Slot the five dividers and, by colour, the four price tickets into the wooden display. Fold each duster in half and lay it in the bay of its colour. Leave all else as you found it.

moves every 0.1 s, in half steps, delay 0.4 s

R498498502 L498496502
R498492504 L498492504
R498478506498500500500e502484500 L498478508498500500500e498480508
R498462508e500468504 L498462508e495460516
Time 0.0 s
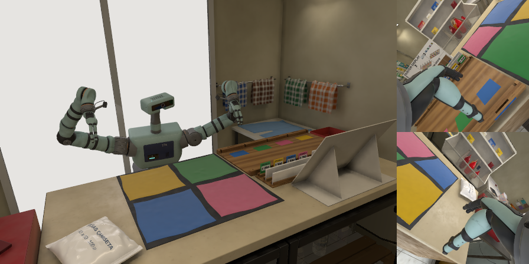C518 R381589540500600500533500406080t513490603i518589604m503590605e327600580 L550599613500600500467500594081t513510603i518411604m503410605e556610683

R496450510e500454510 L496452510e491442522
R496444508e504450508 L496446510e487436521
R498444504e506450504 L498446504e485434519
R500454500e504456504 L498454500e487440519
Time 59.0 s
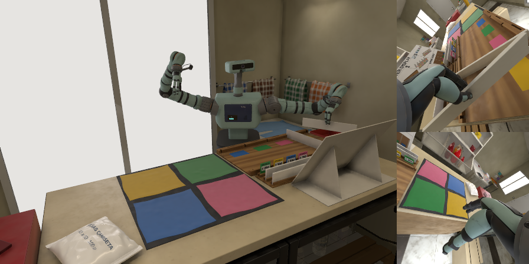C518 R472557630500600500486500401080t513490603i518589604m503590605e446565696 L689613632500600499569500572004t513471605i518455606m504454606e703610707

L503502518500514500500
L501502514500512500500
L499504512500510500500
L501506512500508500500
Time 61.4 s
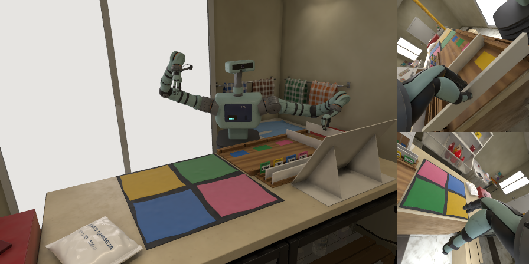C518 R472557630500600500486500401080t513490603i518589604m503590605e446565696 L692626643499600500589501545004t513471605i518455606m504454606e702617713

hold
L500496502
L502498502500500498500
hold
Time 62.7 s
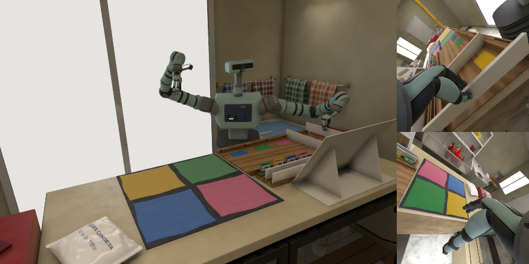C518 R472557630500600500486500401080t513490603i518589604m503590605e446565696 L692627643499600500589500545004t513471605i518455606m504454606e702617713

L498494502e500502496
Le500502494
L498494502
hold
L498496504
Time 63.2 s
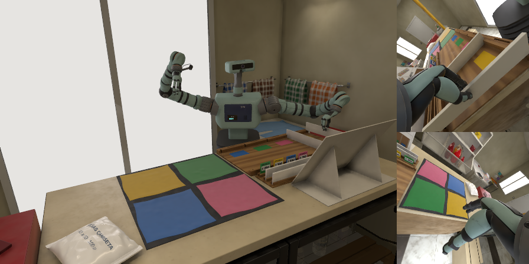C518 R472557630500600500486500401080t513490603i518589604m503590605e446566696 L692627643500600500589500545004t513471605i518455606m504454606e702617713

hold
hold
hold
hold
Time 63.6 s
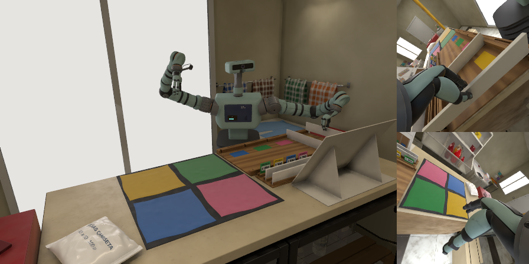C518 R472557630500600500486500401080t513490603i518589604m503590605e446566696 L692626643499600500589501545004t513471605i518455606m504454606e702618713

L498498504
hold
L500498502
L500498502
L498500502
L498500502
L498500504
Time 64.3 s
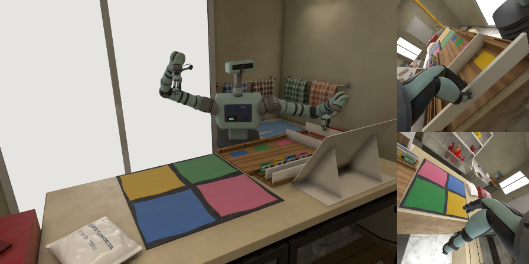C518 R472557630500600500486500401080t513490603i518589604m503590605e446566696 L692627643499600500589500545004t513471605i518455606m504454606e702618713

hold
hold
L500496502
hold
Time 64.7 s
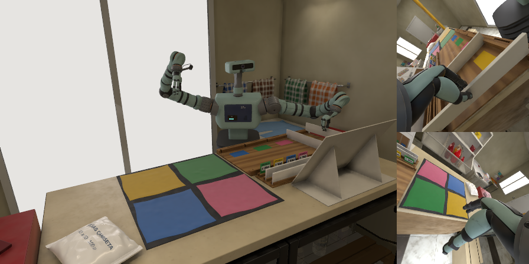C518 R472557630500600500486500401080t513490603i518589604m503590605e446566696 L692627643499600500589500545004t513471605i518455606m504454606e702618713

hold
L498498502
L498502502
L498504502
L498504504
L500506504
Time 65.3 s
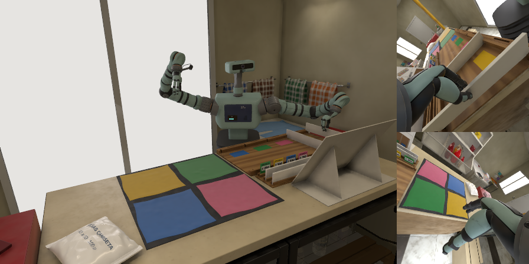C518 R472557630500600500486500401080t513490603i518589604m503590605e446566696 L692628643499600500589500545004t513471605i518455606m504454606e702619713

L500508502
L498508502
L498506502
L498504502
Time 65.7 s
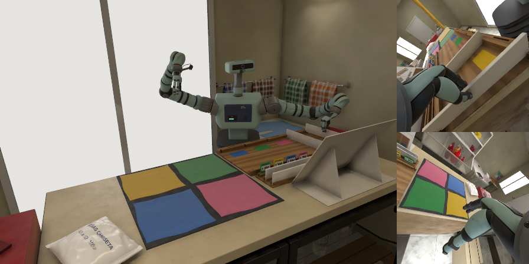C518 R472557630500600500486500401080t513490603i518589604m503590605e446566696 L692630643499600500589501545004t513471605i518455606m504454606e702620713

hold
L500500504
hold
L500500502
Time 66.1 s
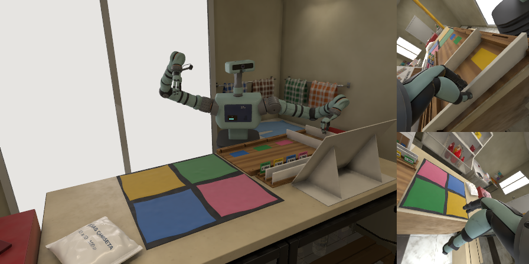C518 R472557630500600500486500401080t513490603i518589604m503590605e446566696 L692632643499600500589501545004t513471605i518455606m504454606e701621714

hold
hold
L500502502
L500504502
L500504502
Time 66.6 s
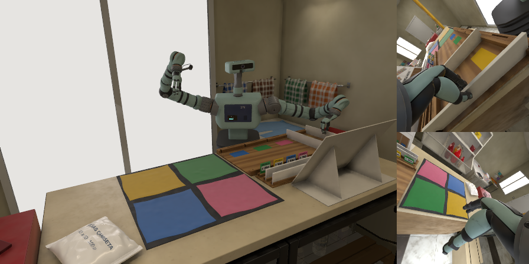C518 R472557631500600500486500401080t513490603i518589604m503590605e446566696 L692632643499600500589501545004t513471605i518455606m504454606e701622714

L500506502
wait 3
L500500502
L500496502
L500494502
L500492502
L500490502
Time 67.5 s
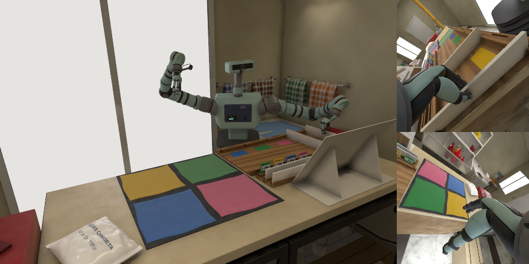C518 R472557631500600500486500401080t513490603i518589604m503590605e446566696 L691633643499600500589500545004t513471605i518455606m504454605e701622714

L500488504
hold
hold
hold
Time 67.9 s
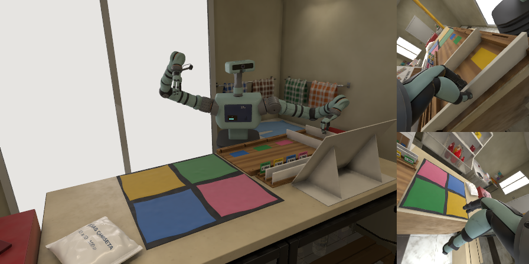C518 R472557630500600500486500401080t513490603i518589604m503590605e446566696 L692632643499600500589500545004t513471605i518455606m504454606e701621714

L498500502
L498504502
L498504502
L500504502
hold
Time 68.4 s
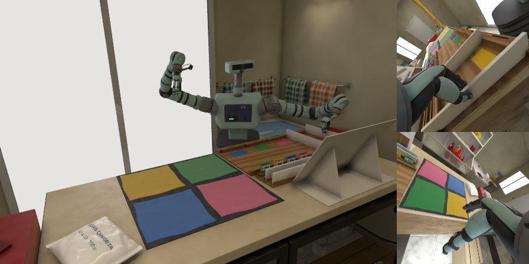C518 R472557630500600500486500401080t513490603i518589604m503590605e446566696 L692631643499600500589500545004t513471605i518455606m504454606e701621714

hold
hold
L500500502t500494498i499504498m500502499
Lt500498500i500501500m500501500
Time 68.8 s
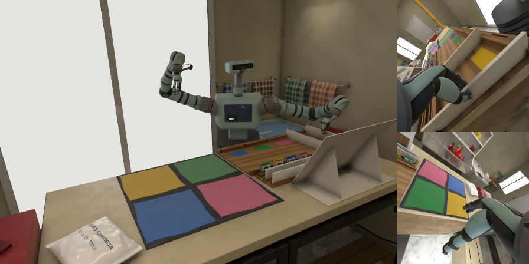C518 R472557630500600500486500401080t513490603i518589604m503590605e446566696 L692632643499600500589501545004t513471605i518455606m504454606e701622714

L500498502t500501500i500499500m500499500
Lt500501500i500499500m500498500
Lt500502500i500498500m500498500
Lt500502500i500497500m500497500
Lt500505500i500493500m500493500
Lt500507500i500489500m500491500
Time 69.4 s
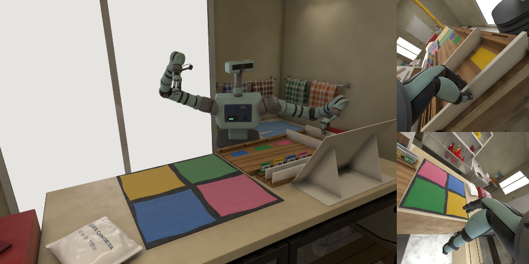C518 R472557630500600500486500401080t513490603i518589604m503590605e446566696 L692632643499600500589501545006t513473605i518454606m503454606e701622714

Lt500504500i500491500
Li500495499
hold
hold
